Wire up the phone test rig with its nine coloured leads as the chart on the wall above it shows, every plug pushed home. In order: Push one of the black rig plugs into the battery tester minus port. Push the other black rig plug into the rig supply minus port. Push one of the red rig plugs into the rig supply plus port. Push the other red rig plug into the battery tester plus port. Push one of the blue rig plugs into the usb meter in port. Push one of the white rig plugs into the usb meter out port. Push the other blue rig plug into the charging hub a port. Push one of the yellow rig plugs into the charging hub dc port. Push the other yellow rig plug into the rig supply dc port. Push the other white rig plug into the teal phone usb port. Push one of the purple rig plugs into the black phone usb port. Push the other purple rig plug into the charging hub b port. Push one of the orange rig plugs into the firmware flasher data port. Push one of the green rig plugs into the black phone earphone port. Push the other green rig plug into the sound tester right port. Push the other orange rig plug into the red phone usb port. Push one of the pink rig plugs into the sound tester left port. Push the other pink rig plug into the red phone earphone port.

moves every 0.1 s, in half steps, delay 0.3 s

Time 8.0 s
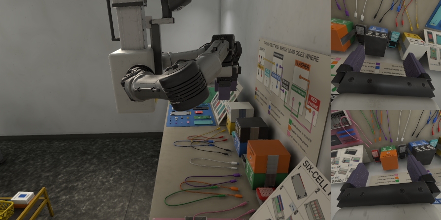C522 R549572457500600500508500600094e508540388 L574586524500600500508500600094e569552605

hold
R500496500 L500496500
R500486500e500486500 L500484500e500484500
R500470500e500470500 L500470500e500470500
R500456500e500458500 L500458500e500458500
R500448500e501454502 L500448500e500454500
R500452500e500456500 L500450500e500454500
R500456500e500456500 L500454500e500456500
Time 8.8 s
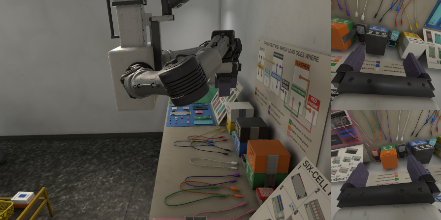C522 R549567457500600500508500600094e508537388 L574581524500600500508500600094e569549605

R500456500e500456500 L500456500e500456500
R500456500e500456500 L500456500e500456500
R500456500e500458500 L502458499e500458500
R500460500e500458500 L500462500e500460500
R500460500e500458500 L500460500e500458500
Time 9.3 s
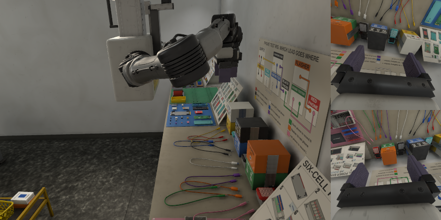C522 R548554457500600500508500600094e508525388 L574568524500600500508500600094e569536605

R500460500e500458500 L500460500e500458500
R500464500e500460500 L500462500e500460500
R500476500e499468498 L500476500e500470500
R500490500
hold
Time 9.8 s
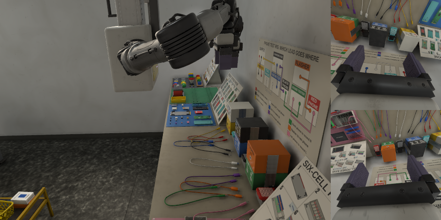C522 R548543457500600500508500600094e508514388 L575557524500600500508500600094e569525605

hold
L500496500
hold
hold
L503502501
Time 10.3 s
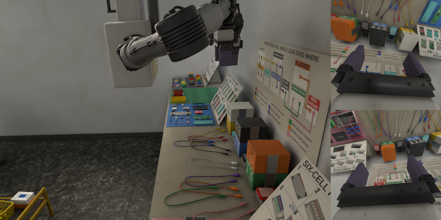C522 R549541457500600500508500600094e508510388 L574555524500600500508500600094e569522605

L505510502499504498500
L510520506497508495500
L516530509496512493500e500536516
L520540512495516491500e499550519
L524550514494518489500e494552523
L527560520495522487500e492560527
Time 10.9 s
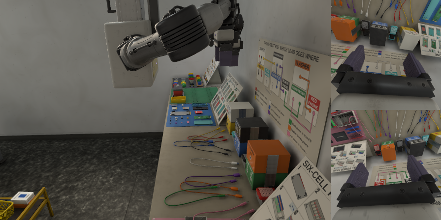C522 R549541457500600500508500600094e508510388 L576557525501600499511501599094e569523606

L529566525496526484500e488568532
L531574529499528480500e482572539
L530582534499530478500e476580540
L525584539502534474500e469582544
L522586545505536472500e462580548
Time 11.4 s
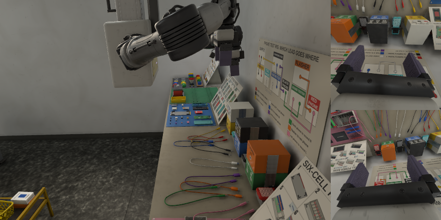C522 R549541457500600500508500600094e508509388 L582571530511599493529503596094e567538613

L516586551509538470500e453584548
L510586556515538469500e445584550
L503586560519540467500e437580552
L495580562523540467500e431574553
L486574567529540466500e425568554
